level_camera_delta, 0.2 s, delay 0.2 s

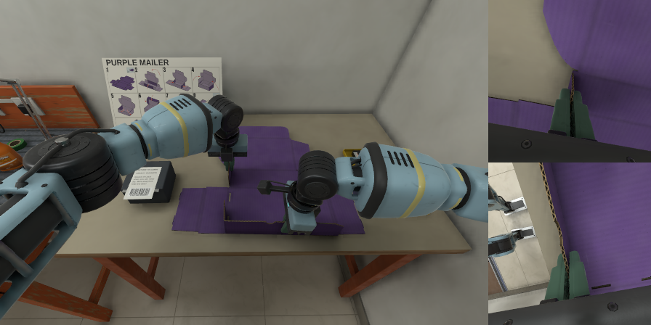R 107 507 249, -13 99 0, 2 0 100, 3. L -46 500 449, 1 100 7, 100 0 -2, 2. Base. Head 0 47. Camera 556, 0 73 68, 100 0 0

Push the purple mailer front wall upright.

R500500499500500500497 L499487473537501499501 B500500500
